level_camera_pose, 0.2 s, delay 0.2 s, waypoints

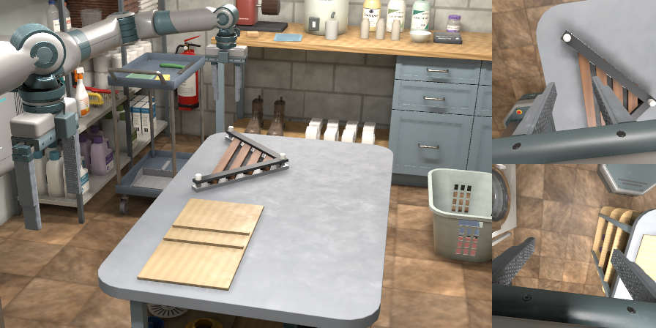R -314 490 1011, 0 100 0, 23 0 97, 128. L -57 636 2115, 1 100 0, 98 -1 -21, 60. Base. Camera 815, 0 38 92, 100 -1 0
R421623503500600500523500597128 L486659779501600500598499479060 B500500500

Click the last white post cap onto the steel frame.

R421622503500600500523500597128 L485657773500600500598500479060
